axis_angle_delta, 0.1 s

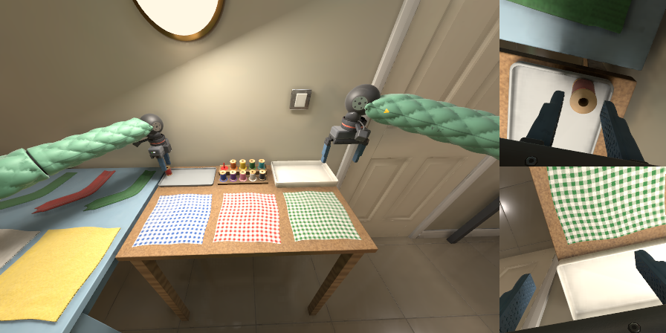R 656 -359 195, 0 0 -100, 0 100 0, 110. L 834 380 61, 0 0 -100, 100 -1 0, 41. Base. Camera 150 -4 532, 81 -3 -58, -4 -100 0

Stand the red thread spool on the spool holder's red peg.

right position: 0.0 0.0 0.0; rotation: 0.95 0.30 -0.01 0.1
left position: 0.0 0.0 -0.9
base: 0.0 0.0 0.0
